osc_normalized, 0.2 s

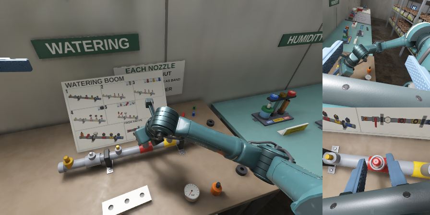R 503 -76 117, 56 18 -81, 32 -95 0, 34. L 362 141 449, -8 -99 -7, -100 8 0, 110. Base. Camera 113 -24 549, 77 -22 -60, -28 -96 0

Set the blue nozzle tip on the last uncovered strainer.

[-0.011, -0.074, 0.133, -0.002, 0.000, -0.042, 0.38, 0.000, 0.000, 0.000, 0.000, 0.000, 0.000, -1.00, 0.000, 0.000, 0.000]
